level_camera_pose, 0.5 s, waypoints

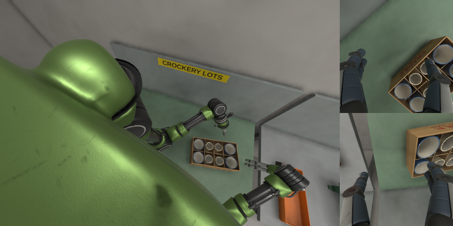R 529 737 48, -7 95 32, -98 -13 18, 126, tips 0 -72 146, 12 73 147, -12 71 147. L 326 719 296, 23 95 22, 48 9 -87, 126, tips 0 74 146, 12 -73 146, -12 -73 146. Base. Camera 921, 0 88 48, 100 0 0
R632684262493595532402487518126t500500500i500500500m500500500 L582680324523595522548509413126t500500500i500500500m500500500 B500500500

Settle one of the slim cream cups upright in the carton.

Rt500497499i500501500m500504499 L579677336520595525549513414126i500499500m500499500
